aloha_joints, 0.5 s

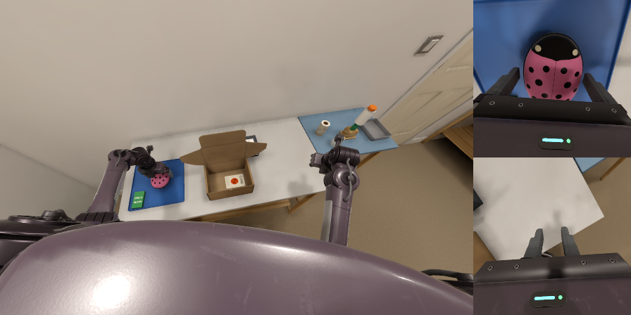R joints -3 -2 11 109 -1 -83 -2, 502 -296 994, 38 -5 -92, -14 -99 0, 30. L joints 7 30 12 60 -59 -58 48, 429 470 825, 4 2 -100, 18 -98 -2, 110. Torso joints 910. Base. Camera 124 11 1606, 52 7 -85, 13 -99 0
[0.125, 0.531, 0.204, 1.049, -1.023, -1.008, 0.846, 1.00, -0.055, -0.029, 0.188, 1.907, -0.020, -1.453, -0.031, 0.27, 0.910, 0.000, 0.000, 0.000]

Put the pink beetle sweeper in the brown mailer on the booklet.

[0.189, 0.530, 0.167, 0.921, -0.984, -0.988, 0.786, 1.00, -0.055, -0.030, 0.189, 1.907, -0.020, -1.453, -0.032, 0.27, 0.910, 0.000, 0.000, 0.000]
